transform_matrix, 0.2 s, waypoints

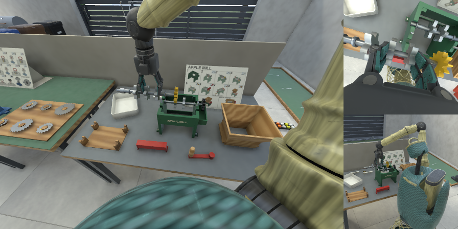R 582 -85 308, 4 -2 -100, -45 -89 0, 64. Base. Head -19 46. Camera 127 -27 601, 66 -23 -72, -32 -95 0
matrix: 0.894 -0.446 0.040 0.582 -0.446 -0.895 -0.022 -0.085 0.046 0.002 -0.999 0.308; gripper: 0.064
base: 0.000 0.000 0.000
head: -0.331 0.799

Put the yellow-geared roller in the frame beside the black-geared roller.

matrix: 0.895 -0.446 0.024 0.567 -0.446 -0.895 -0.016 -0.138 0.029 0.004 -1.000 0.317; gripper: 0.054
